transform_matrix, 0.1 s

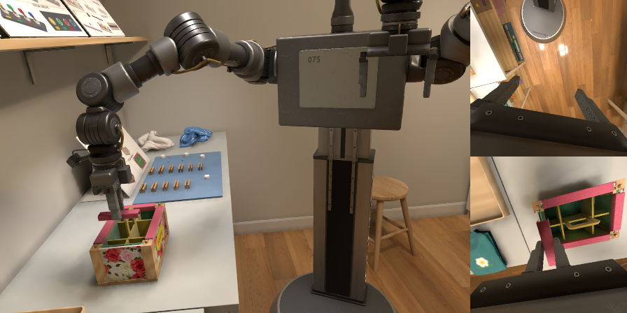R 614 -429 197, 0 0 -100, -89 -45 0, 20. L 356 150 439, 0 0 -100, 0 100 0, 110. Base. Camera 1134 149 576, -84 -41 -34, -41 91 -8
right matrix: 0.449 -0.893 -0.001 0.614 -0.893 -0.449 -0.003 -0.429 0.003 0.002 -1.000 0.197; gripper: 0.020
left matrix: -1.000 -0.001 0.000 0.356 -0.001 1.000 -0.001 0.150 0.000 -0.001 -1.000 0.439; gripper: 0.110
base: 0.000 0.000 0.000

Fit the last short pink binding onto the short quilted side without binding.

right matrix: 0.454 -0.891 0.006 0.629 -0.891 -0.454 -0.003 -0.427 0.005 -0.004 -1.000 0.186; gripper: 0.000
